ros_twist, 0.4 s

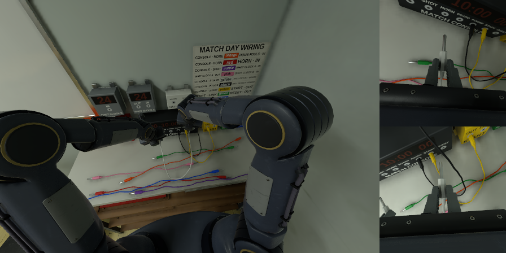R 523 -93 223, 42 -8 -91, -30 -95 -5, 13. L 515 74 163, 45 -17 -88, 12 -96 25, 13. Base. Camera 52 -13 726, 68 -11 -72, -16 -99 0

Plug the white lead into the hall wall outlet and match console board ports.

right_twist: {linear: {x: 0.145, y: 0.101, z: 0.048}, angular: {x: 0.02, y: -0.01, z: 0.46}}
right_gripper: {position: 0.000}
left_twist: {linear: {x: 0.086, y: -0.103, z: -0.086}, angular: {x: -0.05, y: 0.00, z: -0.28}}
left_gripper: {position: 0.000}
cmd_vel: {linear: {x: 0.000, y: 0.000}, angular: {z: 0.000}}
